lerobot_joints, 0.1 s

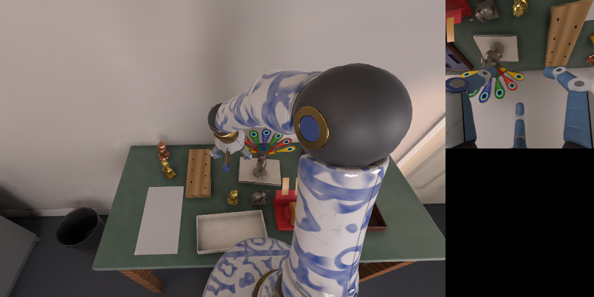R joints -8 14 15 122 -41 32 4, 501 100 251, 40 -14 -91, 60 79 14, 89, tips 0 -53 146, 45 26 146, -45 26 147. Torso joints 586. Base. Head -2 50. Camera 17 149 826, 64 -2 -76, -3 -100 0
{"j1.pos": -8.0, "j2.pos": 14.0, "j3.pos": 15.3, "j4.pos": 122.2, "j5.pos": -41.0, "j6.pos": 31.5, "j7.pos": 4.4, "grip.pos": 63, "thumb_x.pos": 0.0, "thumb_y.pos": -52.9, "thumb_z.pos": 146.4, "index_x.pos": 45.5, "index_y.pos": 26.4, "index_z.pos": 146.3, "middle_x.pos": -45.2, "middle_y.pos": 26.3, "middle_z.pos": 146.6, "t1.pos": 586.1, "forward.pos": 0.0, "left.pos": 0.0, "turn_left.pos": 0.0, "pan.pos": -1.6, "tilt.pos": 49.8}

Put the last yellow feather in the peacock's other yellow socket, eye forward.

{"j1.pos": 1.0, "j2.pos": 3.7, "j3.pos": 18.2, "j4.pos": 129.0, "j5.pos": -25.9, "j6.pos": 23.1, "j7.pos": -13.6, "grip.pos": 63, "thumb_x.pos": 0.0, "thumb_y.pos": -52.8, "thumb_z.pos": 146.4, "index_x.pos": 45.7, "index_y.pos": 26.2, "index_z.pos": 146.3, "middle_x.pos": -45.3, "middle_y.pos": 26.6, "middle_z.pos": 146.6, "t1.pos": 586.0, "forward.pos": 0.0, "left.pos": 0.0, "turn_left.pos": 0.0, "pan.pos": -1.7, "tilt.pos": 49.8}
